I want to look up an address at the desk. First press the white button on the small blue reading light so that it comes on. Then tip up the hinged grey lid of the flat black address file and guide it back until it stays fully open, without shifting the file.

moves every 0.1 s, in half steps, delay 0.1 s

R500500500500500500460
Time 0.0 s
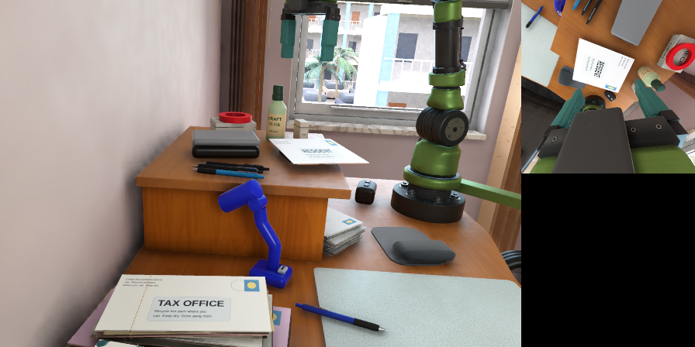C518 R522505460500600500432500573094e596462482

R500506490500502500460
R500516476502504502460
R500530455503506505500
R499542437505510507460
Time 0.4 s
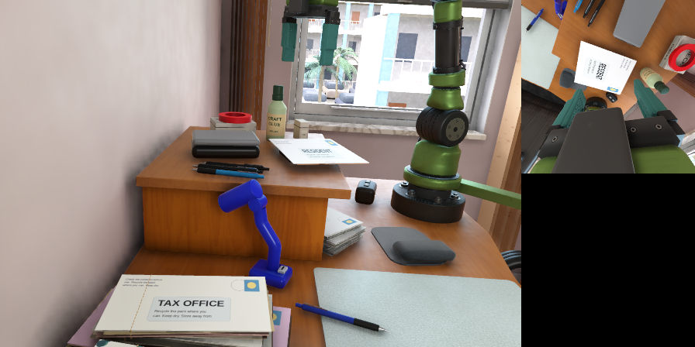C518 R522508455498600501434498575076e595462481

R499548425506512509460
R500550419508514510460
R501550415508516510460
R499550414508516512467
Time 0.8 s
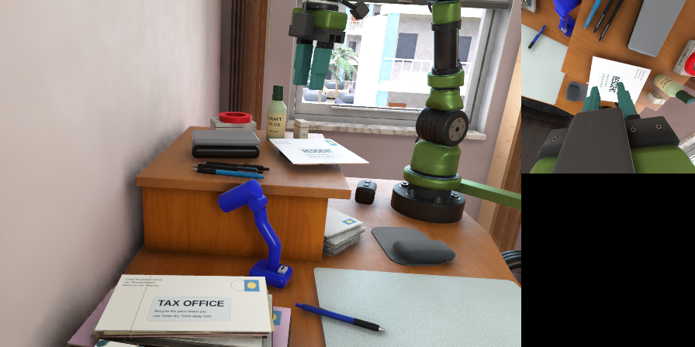C518 R522519438492599508443489581019e592464476

R497550414510518512500
R499550414510518512500
R498554418508518512500
R498556420508518512500
